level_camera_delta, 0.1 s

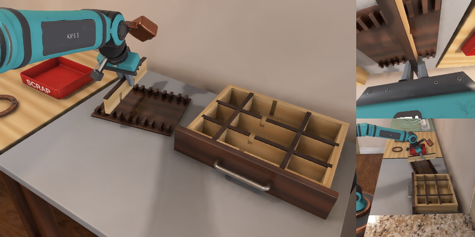R -137 500 821, 13 91 40, -95 0 33, 12. Camera 588, 2 62 79, 100 -4 0

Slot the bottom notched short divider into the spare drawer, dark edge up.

R528443488500502500488
